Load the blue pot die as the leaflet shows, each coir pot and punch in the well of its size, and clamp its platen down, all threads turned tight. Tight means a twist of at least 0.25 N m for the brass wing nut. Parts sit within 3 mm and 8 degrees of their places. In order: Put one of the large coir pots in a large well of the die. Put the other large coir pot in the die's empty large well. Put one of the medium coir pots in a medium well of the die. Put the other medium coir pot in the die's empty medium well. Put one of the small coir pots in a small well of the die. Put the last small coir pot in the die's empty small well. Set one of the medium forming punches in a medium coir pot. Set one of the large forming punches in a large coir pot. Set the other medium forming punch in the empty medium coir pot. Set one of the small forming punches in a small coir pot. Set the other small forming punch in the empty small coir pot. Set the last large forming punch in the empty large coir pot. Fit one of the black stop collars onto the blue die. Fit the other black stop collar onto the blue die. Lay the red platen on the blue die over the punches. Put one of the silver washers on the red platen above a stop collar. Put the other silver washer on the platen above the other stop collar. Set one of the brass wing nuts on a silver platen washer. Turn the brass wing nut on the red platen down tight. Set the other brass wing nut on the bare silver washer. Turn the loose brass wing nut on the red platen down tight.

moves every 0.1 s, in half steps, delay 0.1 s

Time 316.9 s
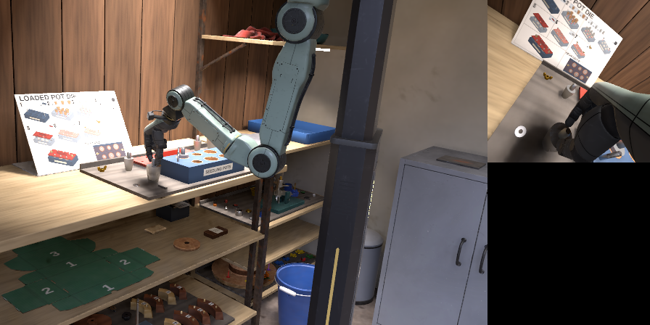C515 R432609651500600500440500580013t519534648i520579649m508552590r487549580e525590600

hold
Rt500501500i500498500
Rt500505500i500495500
hold
Rt500504500i500495500
Rt500503500i501495500
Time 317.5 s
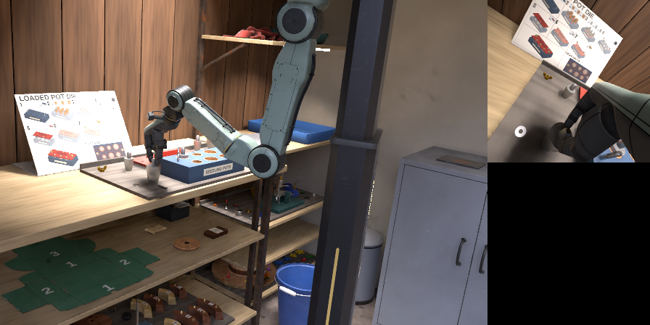C515 R432610651500600500440500580007t519537648i521575650m508552590r487549580e525590600

Rt500503500i501495500
Rt500503500i501495500
Rt500499500i500498500
R500500500t500504499i500494498m500500499r500500499
Rt501509497i502490496m500499496r500500496
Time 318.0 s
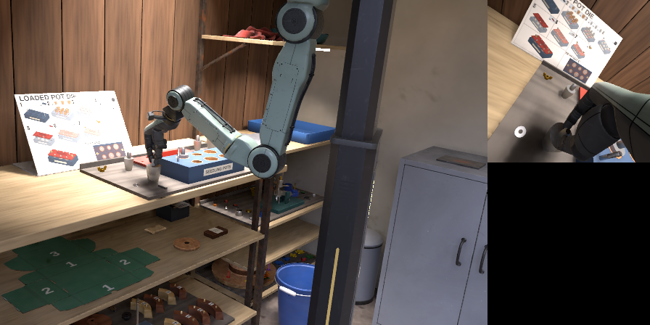C515 R431609651500600500440500580004t520539649i521571651m508552590r487549580e525590600

R500498500t501513496i502488495
R500484500i502489496m500500496r500500496
R500464500m500500496r500500497
R501446502t502512497m500500496r500500497
R505432504m500500496r500501497
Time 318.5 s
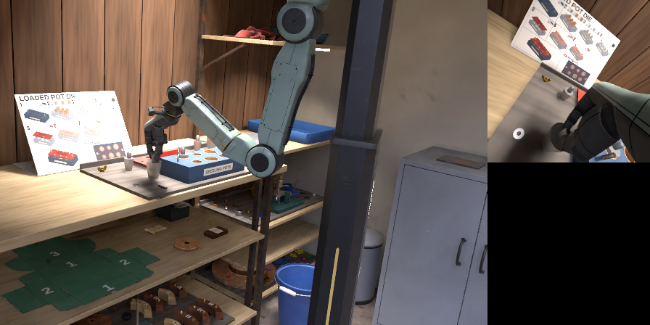C515 R432605651500600500440500580002t519540648i522570650m508552583r487549574e524589601

R515418512
R526412520t503512497m500500496r500501497
R542418530
R557430541m500501497r500501497
R567448551
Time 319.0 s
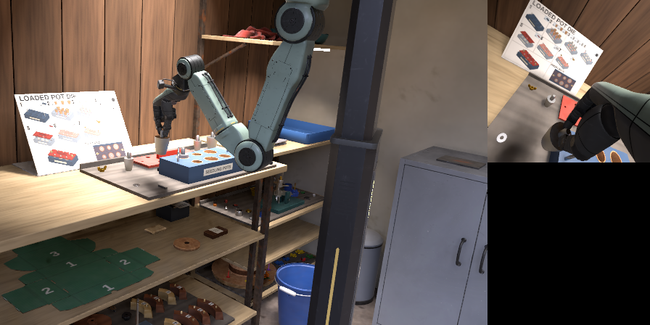C515 R439583657499600500440499580002t519540648i522570650m508552578r487550570e515587607

R575466558
R580482560m500501499r500501499
R582494559
R580504560
R577510559502502499500
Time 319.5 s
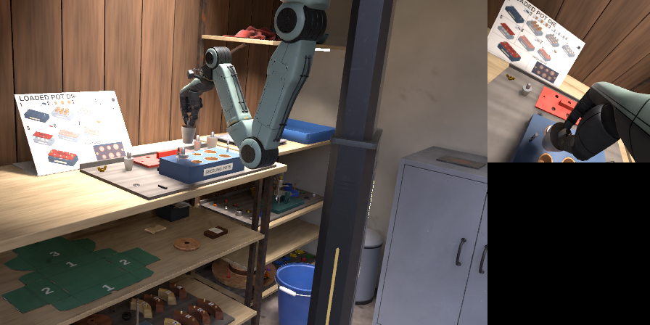C515 R461577673499600500439500580002t519541648i522570650m508554576r487552568e519587613

R573518555
R565528548
R550538535
R532546524
R517542511
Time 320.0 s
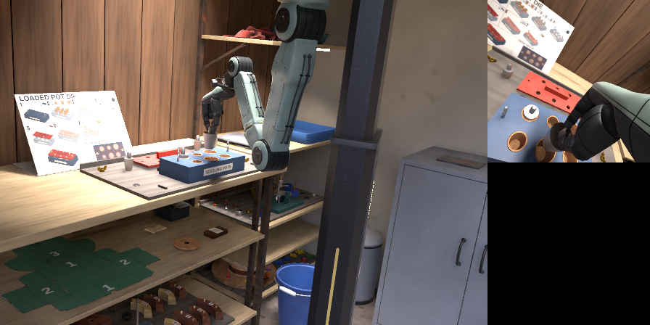C515 R478585686499600500440500580002t519541648i522570650m508554576r487552568e528589613

R506534504
R500518500
hold
R500498500
hold
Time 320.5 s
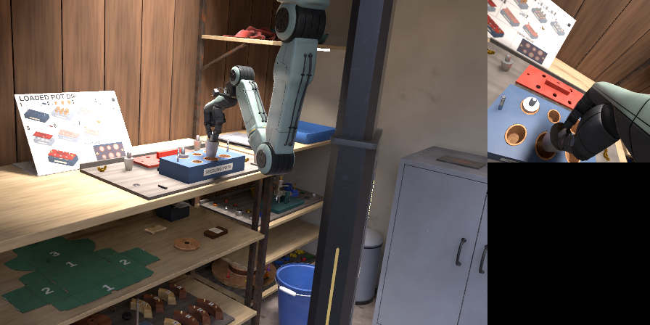C515 R479592687500600500440500580002t519540648i522570650m508554576r487552568e532590608

R500500500
R500514500t504512496i501489497
R500532500
R500546500
R502550499
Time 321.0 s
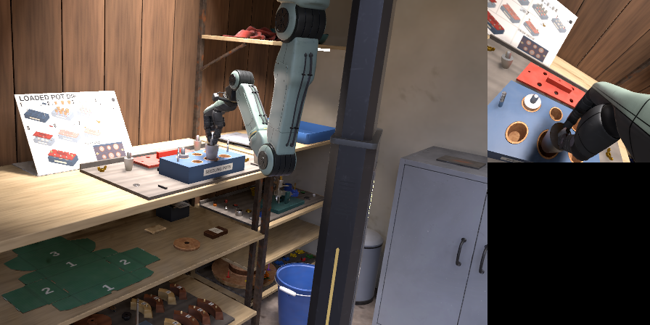C515 R479597688500600500440500580002t521541648i521571650m508554576r487552568e533590605

R501542497
R499530498
R500514500
hold
Rt501511497
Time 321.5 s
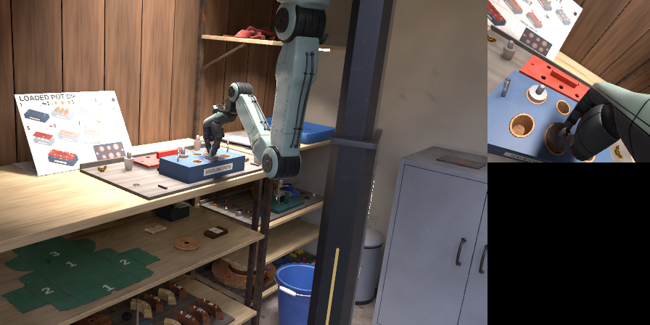C515 R479606688500600500440500580002t521541648i521571650m508554576r487552568e536591600

hold
R499498498
hold
hold
R499498498
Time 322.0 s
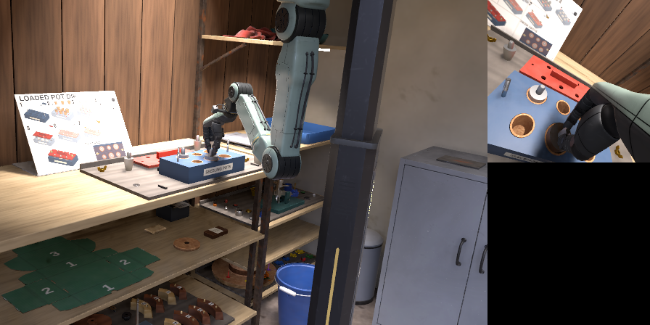C515 R479606688500600500440499580002t520541648i521571650m508554576r487552568e536591599

hold
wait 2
Rt501506498i501494498
Rt500499500i500499500
Ri500501500
hold
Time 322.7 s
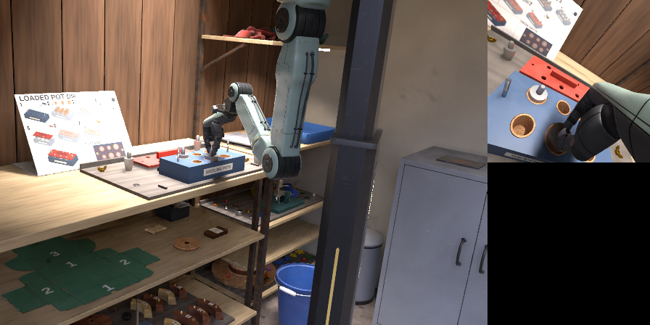C515 R479606688500600500440499580004t520540648i521571650m508554576r487552568e536591599

Rt500500499i500501500
Rt500499500i500501500
Rt500495500i499505500m500500501r500500501
Rt500491500i499509499m500501504r500498505
Rt500490500m500500506r500497508
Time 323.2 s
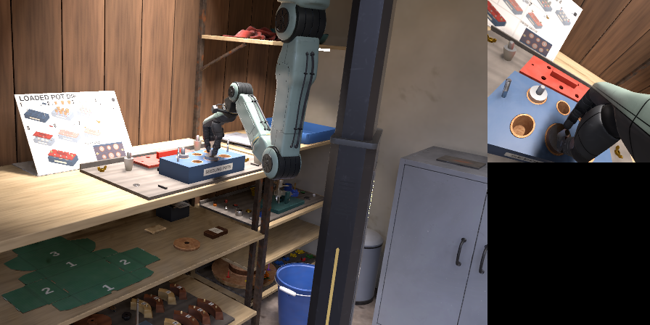C515 R479605687500600500440499580010t520535648i521575650m508554577r487551568e536591599

Rt499496500i499505500m499498509r500497508
Rr500499506
Rt500502500m500500503r500500504
R500490500m500500503
R500472500
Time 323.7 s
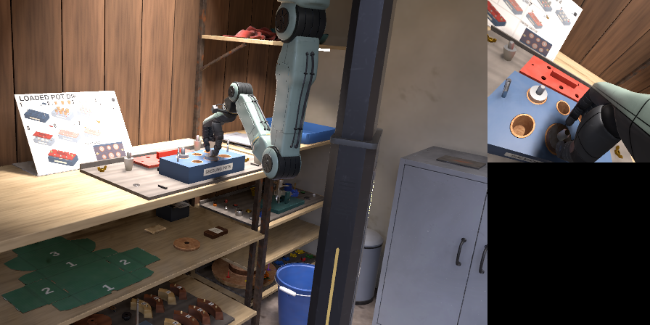C515 R479605688500600500440499580019t519530648i520582650m508552586r487548578e536591599

R507456505m500500503
R519446520
R536448540499502498500
R555458559
R567474569
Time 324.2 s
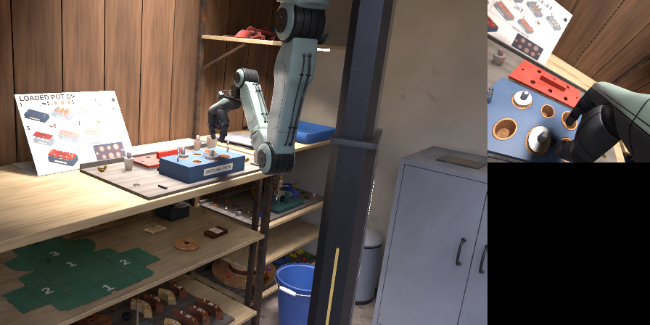C515 R485593694500600501441500581018t520531648i520582650m508552589r487548579e532590608

R571484574500502500500
R572492575
R571496574500502500500
R571500574
R571502574
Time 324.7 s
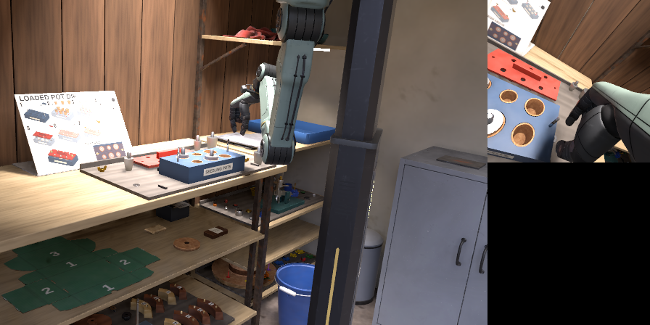C515 R503589712499600500442500581018t520531648i520582650m508552589r487548579e534586625

R569506573501502497500
R564510568
R558518560502502499500
R548524550
R533528533
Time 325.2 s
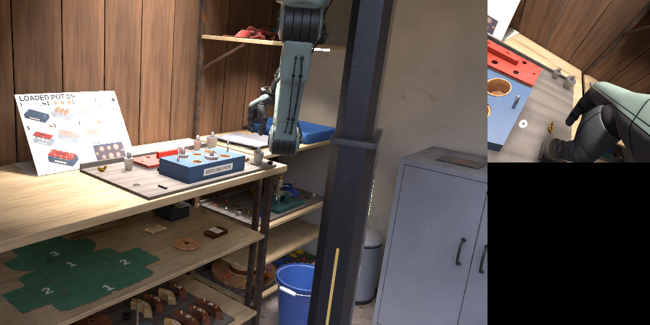C515 R522592732500600499443500582018t520531648i520582650m508552589r487548579e540581638

R514534515502502499500
R505528504
hold
hold
hold
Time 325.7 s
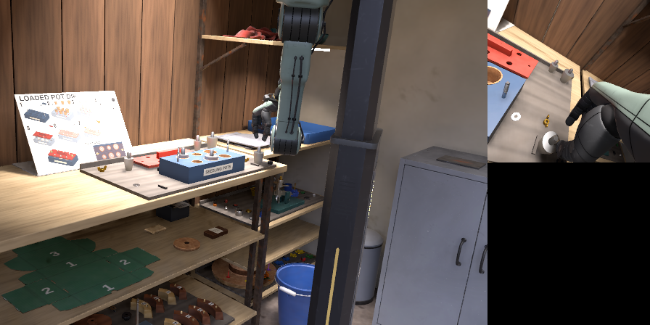C515 R527599737500600500443500582018t520531648i520582650m508552589r487548579e542581639

hold
R497516499t500502501i500497500
R497532499t500503500i501495499
R499542498t499500500i500498500
R502542499t500501500
